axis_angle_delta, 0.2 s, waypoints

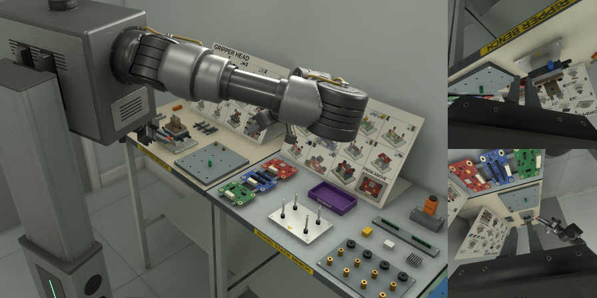R 399 -310 1107, 19 68 -71, -97 26 -1, 21. L 413 67 937, 66 -25 -71, 67 62 41, 11. Base. Camera -597 -877 1774, 69 47 -54, 56 -83 -1

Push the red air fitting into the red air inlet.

left position: -0.3 1.9 0.0; rotation: -0.58 0.20 0.79 22.8; gripper: 0.0
base: 0.0 0.0 0.0
